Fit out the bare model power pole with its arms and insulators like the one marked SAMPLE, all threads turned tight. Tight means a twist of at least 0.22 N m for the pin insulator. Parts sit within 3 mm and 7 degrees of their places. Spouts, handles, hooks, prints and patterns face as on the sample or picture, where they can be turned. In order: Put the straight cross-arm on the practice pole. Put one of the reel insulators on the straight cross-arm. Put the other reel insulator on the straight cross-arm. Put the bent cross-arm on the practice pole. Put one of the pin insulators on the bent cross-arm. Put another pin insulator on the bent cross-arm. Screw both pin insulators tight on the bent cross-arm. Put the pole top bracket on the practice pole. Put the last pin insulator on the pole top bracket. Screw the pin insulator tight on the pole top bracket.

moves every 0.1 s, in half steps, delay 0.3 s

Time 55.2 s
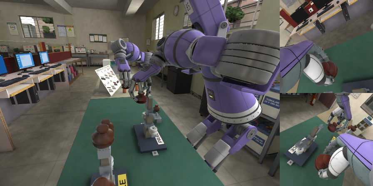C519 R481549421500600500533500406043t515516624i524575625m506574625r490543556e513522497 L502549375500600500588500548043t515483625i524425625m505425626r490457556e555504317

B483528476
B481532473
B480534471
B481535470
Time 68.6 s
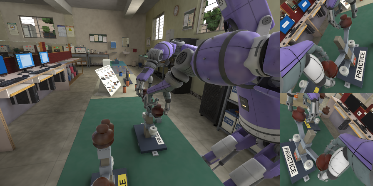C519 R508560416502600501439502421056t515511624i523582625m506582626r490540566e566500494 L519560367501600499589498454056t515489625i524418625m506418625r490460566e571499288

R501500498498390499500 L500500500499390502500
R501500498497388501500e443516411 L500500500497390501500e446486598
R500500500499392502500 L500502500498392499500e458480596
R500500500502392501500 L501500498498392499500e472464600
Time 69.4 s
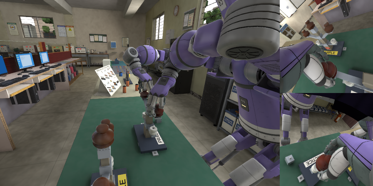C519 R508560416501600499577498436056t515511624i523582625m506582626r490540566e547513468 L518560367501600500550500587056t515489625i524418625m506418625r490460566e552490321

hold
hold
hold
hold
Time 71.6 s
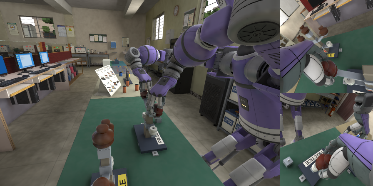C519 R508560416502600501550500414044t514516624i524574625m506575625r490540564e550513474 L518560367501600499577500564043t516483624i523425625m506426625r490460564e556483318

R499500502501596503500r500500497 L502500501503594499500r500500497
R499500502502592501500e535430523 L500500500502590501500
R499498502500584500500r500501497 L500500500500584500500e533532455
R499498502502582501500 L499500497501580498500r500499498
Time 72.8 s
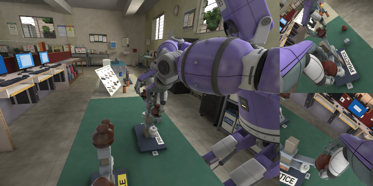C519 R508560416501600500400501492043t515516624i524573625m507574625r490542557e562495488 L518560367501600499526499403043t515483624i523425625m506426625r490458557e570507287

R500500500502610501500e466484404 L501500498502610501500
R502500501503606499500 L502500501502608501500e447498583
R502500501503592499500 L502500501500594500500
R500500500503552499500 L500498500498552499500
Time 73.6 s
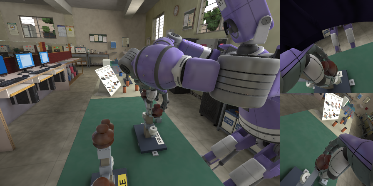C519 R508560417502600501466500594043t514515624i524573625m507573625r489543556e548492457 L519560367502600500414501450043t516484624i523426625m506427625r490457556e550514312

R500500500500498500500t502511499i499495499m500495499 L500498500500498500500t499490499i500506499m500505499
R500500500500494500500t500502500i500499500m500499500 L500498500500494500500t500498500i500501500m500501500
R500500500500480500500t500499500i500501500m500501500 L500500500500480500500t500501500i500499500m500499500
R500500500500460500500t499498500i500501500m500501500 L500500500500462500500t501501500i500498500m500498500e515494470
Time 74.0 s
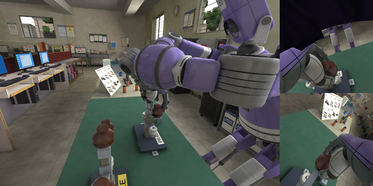C519 R508560417502600500466500594043t514515624i524573625m507573625r489543556e548493457 L519560367501600500413501450043t516484624i523426625m506427625r490457556e550514312

R500500500500432500500t499498500i500502500m500502500e519486548 L500500500497432501500t501502500i500498500m500498500
R500500500498406499500t499498500i500502500m500503500 L500500500497406501500t501502500i500497500m500498500
R501500498497392501500t500496500i500507500m500508500r500499503e537494588 L498500499499390502500t500504500i499495500m500494500r500501503
R501500498497392501500t501498500i500507500m500506500r500499505 L500500500502390501500t500502500i499494500m500494500r500501505
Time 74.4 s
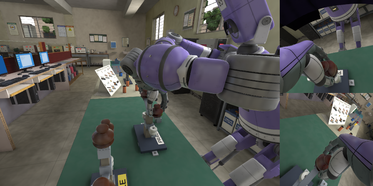C519 R508560417502600501446501584047t514513624i524575625m507575626r489543556e549492460 L519560367501600499426500433047t515486624i524424625m506424625r490457556e552514308

R500500500498394499500t501500500i499505500r500499505e545514591 L500498500502392501500i500497500m500496500r500501506e562478437
R500500500498396499500r501499506 L500498500501396503500r500501506e554462455
R499500502497406501500r501499505 L500498500501406503500r500501505
R499500502496414500500i500499500r501499504 L502500501502414501500t499500500r500501504e527462486
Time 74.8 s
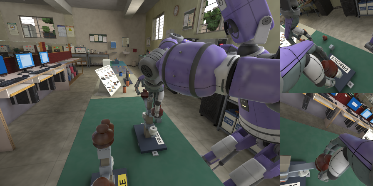C519 R508560416502600501402501522057t514510624i524582625m507582626r489542559e556491477 L519561367501600498496498400055t515489624i523418625m506418625r490458559e563512293

R499502502497418498500 L500502500500418500500r500501502
R499500502498422499500r500499501 L500498500500420500500e500486504
R497498501498422499500 L500498500500420500500e488506509
R497500501498420499500 L498500499500418500500
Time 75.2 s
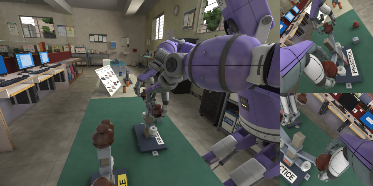C519 R508560416501600501411502454056t515511624i524582625m507582626r490541565e564495491 L519561367501600499560499420056t515489624i524418625m506418625r490459565e572504286

R500500500498416499500 L497500501499416502500
R500500500497408501500 L497498501499408502500
R500502500497400501500 L497500501500400500500
R500502500498392499500e448532438 L500500500500392500500e438476587
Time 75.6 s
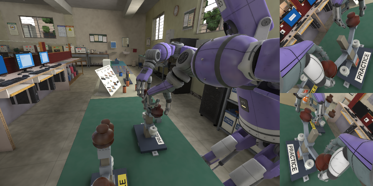C519 R508560416502600501451502413056t515511624i524582625m507582626r490540566e565502494 L519560367501600499595498468056t515489624i524418625m506418625r490460566e570503288

R500502500498392499500 L500502500497392501500e443468599
R501500498499390502500 L500502500497390501500e450476598
R501502498499388502500 L502502501498388499500e465460600
R500500500500390500500 L503500499497392498500e481444600
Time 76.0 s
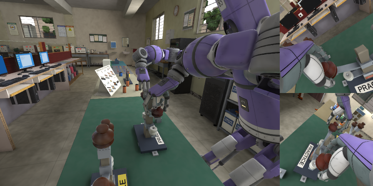C519 R508560417502600500523500403056t515511624i524582625m507582626r490540566e557512486 L518560367501600500592499540056t515489624i524418625m506418625r490460566e559499301

R500500500502390501500 L501498498496392500500e490448593
R500500500502410501500 L500498500497408501500e495466573
R498498499502452501500 L499498502500452500500
hold
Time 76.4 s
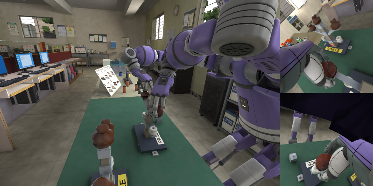C519 R508560416502600499587498450056t515511624i524582625m507582626r490540566e546513466 L519560367501600499535500594056t515489624i524418625m506418625r490460566e551490322

L500500500500500500500
L500500500
hold
Rt500505500i500495500m500495500 Lt500495500i500505500m501505500
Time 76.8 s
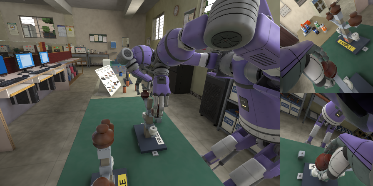C519 R508560416502600499598498479056t515511624i524582625m507582626r490540566e544513454 L519560367501600499503501600056t515489624i524418625m506418625r490460566e550486332

R500500500502502501500 L500500500500504500500
R502500501502506501500t500505500i500495500m500495500 L500500500500506500500t500495500i500505500m500505500
R502500501500508500500t500504500i500495500m500494500 L500500500502508501500t500496500i500505500m500505500
R499500502500516500500t500499500i500495500 L500500500500516500500t500501500i500505500m500505500
R497500501500532500500t501500500i500499500m500499500 L500500500500530500500i500501500m500500499e508488491
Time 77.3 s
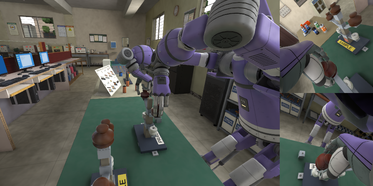C519 R508560416502600500598498479052t515513624i524580625m507580626r490540566e544513454 L519560367501600499504501600051t515487624i524420625m506420625r490460566e550486331

R500500500500554500500t502507499i500498499m499497498 L500500500500552500500t500494499i500501500m500502499
R500500500500582500500t502515498i499496499m499495498r500500497e521502579 L500500500501582498500t500485498i499503499m500504499r500500497
R500500500502600501500t502519497i499493499m499492498 L500500500501602498500t500481497i499507499m500508499
R500500500502608501500m500491498r500500497e544494604 L500500500503608499500m500508498r500500497e529514410
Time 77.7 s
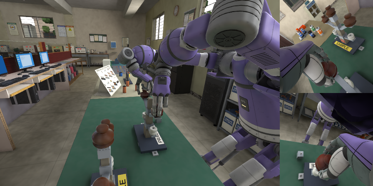C519 R508560416501600501594499466046t514514624i524575626m507576626r490540566e544513458 L519560367501600499517501598046t515486624i524425625m506425625r490460566e551485330

R500500500500610500500i499491499m500489498r500500497 L501500498503608499500t499483497i499509499m500510498r500500497
R499500502500608500500r500500497e554480587 L501500498503606499500
R499500502500606500500t502517497 L500500500500604500500r500500497e547540400
R499500502500600500500r500500497 L500500500500600500500r500500497
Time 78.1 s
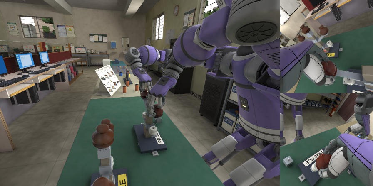C519 R508560416501600501551501414043t514518624i524575625m506576625r490540563e551513477 L518560367501600499576500565043t516483624i524425625m506425625r490460563e556484316

R499500502502594501500e540448535 L499502497503594499500
R499500502502588501500 L499502497503588499500r500499498
R499500502501582503500t501517497m500490497r500501498 L499502497503582499500
R499502502502578501500 L499502497501578498500
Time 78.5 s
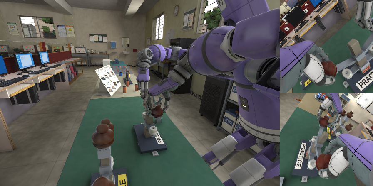C519 R508560416502600501477501403043t515517624i524575625m506576626r490540560e562508492 L519560367501600498600499494042t517483624i523426625m506425625r490460559e565492297

R500502500502576501500e494490490 L499500497501576498500r500499499
R499500502502578501500t500517497r500502499 L498502499503576499500e499534490
R499500502500584500500 L498502499501582498500e484564495
R497500501502586501500 L499502497501586498500r499499499e471576506
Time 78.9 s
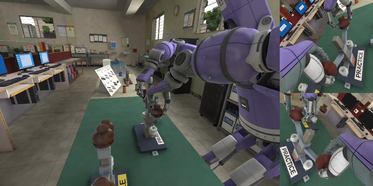C519 R508560416502600500425502434043t515517624i524575625m507575625r490541557e566497493 L519560367501600499577499437042t517483624i523426625m506425625r490459557e572497288

R497500501503592499500 L501502498501592498500
R499502502501600498500 L501502498501600498500
R499502502502606501500e454486411 L498502499501606498500
R499502502502610501500e459482402 L500502500501608498500
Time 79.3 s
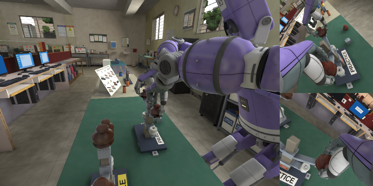C519 R508560416501600500401501489043t515517624i524575625m507575625r490543556e562495487 L519560367500600499528499404042t516483624i523426625m506425625r490458557e569508287

R499502502503608499500 L499502502500608500500
R500500500503608499500e470504413 L499502502500610500500e443496590
R500500500503582499500 L499500502498582499500
R500500500502538501500 L499500502497538501500
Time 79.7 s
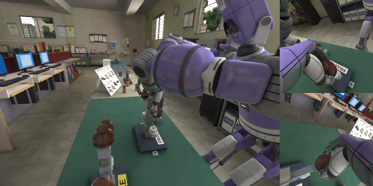C519 R508561416501600500421501561043t514517624i524574625m507575625r490543556e553492470 L519560367501600500454500411042t516483624i523426625m506425625r489457556e558514299

R502500501500510500500
Lt498482497i500508498
R500500500i499493499m500492498 Lt498483497m500508497
R500500500500498500500t501508499i500497499m500496499 Lt499492499i500503499m500504499
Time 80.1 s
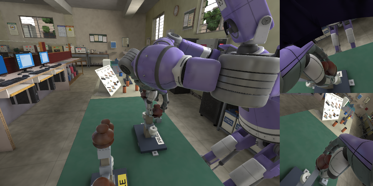C519 R508561416501600501466500594043t513517624i524574625m507575625r490543556e548493457 L519561367502600500414501450042t517483624i523426625m506425625r489457556e550514312

R500500500500496500500t500499500i500501500m500500501 L499500502500496500500t501500500i499500500m500500501
R498500499500486500500m500501500 L499500502500486500500t500501500i499499500m500499500
R498500499498470499500t500498500i500502500m500502500 L499500502500470500500t500501500i499498500m500498500
R500500500498444499500t499498500i500502500m500502499 L500500500500444500500t500502500i500498500m500498500e523494456
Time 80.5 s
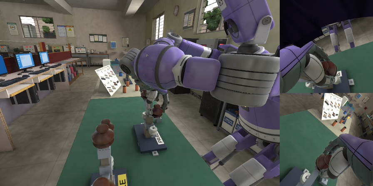C519 R508561417501600501466500594043t514517624i524574625m507575625r490543556e548493457 L519561367501600499414500450043t517483624i524426625m507425625r489457556e550514312

R500500500498414499500t499497500i500503500m500503500e525486565 L500500500499414502500t500503500i500497500m500497500
R502500501498396499500t500495500i500506500m500505500r500499504 L500500500499396502500t499505500i500493500m500495500r500502504
R502500501497390501500i500505500r500498506e541500593 L500500500500390500500t499503500i500494500r500501505
R499500502497392501500t501499500r500497507 L500500500500392500500t499501500i500496500r501501505
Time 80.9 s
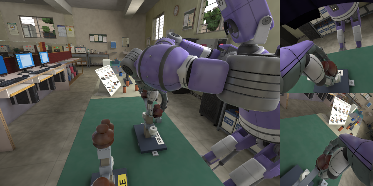C519 R508561416502600500445501583048t514514624i524576625m506577625r490543556e550492462 L519561367501600499427500431047t517486624i524424625m507423625r489457556e553513307

R499500502498392499500r500499505 L498500499499392502500r501501506
R502500501497398501500r500500504e544524576 L500500500501398503500e549454464
R502500501497410501500 L502498501502410501500r500501504
R500500500497418498500t500501500r500500502 L501498498502418501500
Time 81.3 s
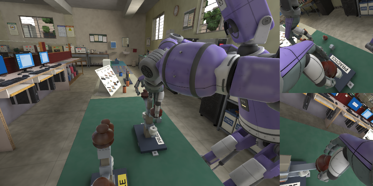C519 R508561416502600501402502521057t514510624i524582625m507582625r490541561e557492480 L518561367501600498497498400057t516490624i524418625m507418626r489458560e565511291

R497500501497420498500 L500500500500420500500
R497500501497422501500 L500500500500422500500e492502507
R499500502497420501500e495544509 L499500502500418500500
R498500499498418499500e483570502 L498500499499416502500
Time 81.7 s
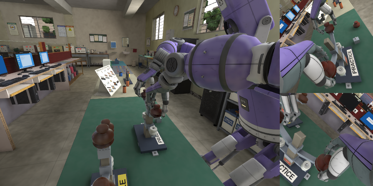C519 R508561416502600501412502453057t515511624i524582625m507582625r490540565e565497492 L519561367501600499561499421056t516489624i524417625m507418626r490460566e572503286

R499502502498412499500 L498500499499412502500
R499500502497404501500 L497498501499406502500
R501500498497396501500 L497498501498396499500e438474582
R501502498498392499500 L498500499498390499500e440470595
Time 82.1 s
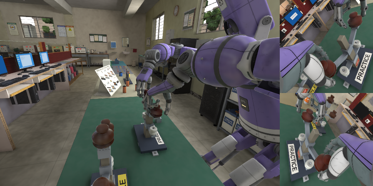C519 R508561416502600501453502412056t515511624i524582625m507582625r490540566e564507494 L519561367501600499595499469056t516489624i524417625m507418626r490460566e568502289

R500500500500392500500 L500502500497390501500e447476599
R500502500500390500500 L503502499496392500500e460466601
R501500498499390502500e454492392 L503500499498390499500e476448602
R500500500499392502500 L501498498498390499500e485454593
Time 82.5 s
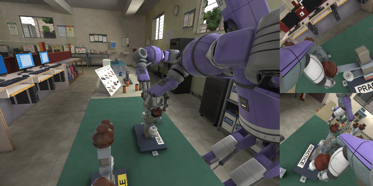C519 R508560416502600500526500403056t515511624i524582625m507582625r490540566e555514484 L518560367501600500590499543056t516489624i524417625m507418626r490460566e557497305

R500498500502398501500e475486400 L500498500497398501500e491468580
R500498500503434499500 L499498502497434501500
R500498500503474502500
hold
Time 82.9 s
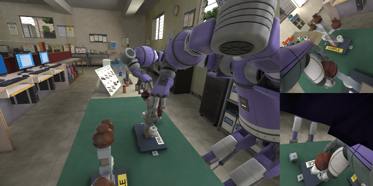C519 R508561416502600499587498451056t515511624i524582625m507582625r490540566e545514463 L519561367501600500532500595056t516489624i524417625m507418626r490460566e551489325

R499500502
Rt500503500i500497500m500497500 Lt499497500i500503500m500503500
R498500499500502500500t500505500i500495500m500495500 L500500500500502500500t499495500i500505500m500505500
R500500500500504500500i500495500m500495500 L500500500500504500500i500505500m500505500
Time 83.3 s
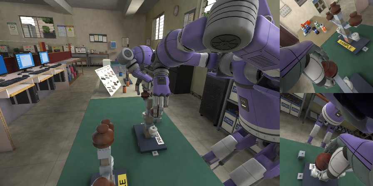C519 R508560416502600500598498479056t515511624i524582625m507582625r490540566e544513455 L519561367501600499503501600056t516489624i524417625m507418626r490460566e550487331

R500500500500506500500t500504500i499500500m500495500 L500500500502506501500t500496500i500505500m500505500
R500500500500512500500t500504500i500502500m500495500 L500500500502512501500t500496500i500505500m500505500
R500500500502526501500t500499500i500502500m500498500 L500500500500526500500t500501500i500505500m500502500e508488491
R499500502502542501500t501505499i500496500m500497499r500500499e507494536 L500500500501542498500t500498500i500501500
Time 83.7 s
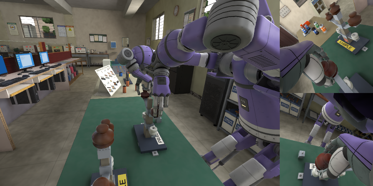C519 R508560416502600500598498478048t515515624i524578625m506578625r490540566e544513455 L519561367501600499505501600049t515485624i524422625m507422626r490460566e550487331

R499500502500570500500t502512498i499492499m499494498r500500497 L500500500501570498500t500491499i500503500m500504499r500500499
R500500500500594500500t502518497i499490499m499492497 L500500500500594500500t500483497i499506499m499507498r500500497
R500500500500608500500r500500497e542500607 L501502503500606500500t500482497i499508499m499508498
R500500500502610501500t502517497i500491499m500490498r500500497 L502500501501608498500t500482496i499510498m500510497r500500497e532520405
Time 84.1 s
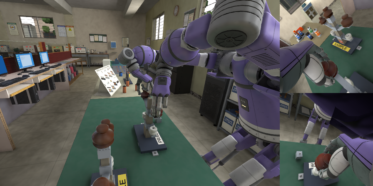C519 R508561416501600501592499460047t514516624i524579625m507576626r490540566e545513459 L519561367501600500524500597046t515485625i524424626m507424626r490460566e551485328

R500500500502610501500m500491498 L500500500503608499500t501483497i499511498m500511497r500500497
R500500500500610500500r500500497e557476581 L500500500503608499500e551524400
R500500500499602502500i499492499r500500497 L500500500501602498500r500500497
R500500500499598502500e543452541 L500500500501598498500
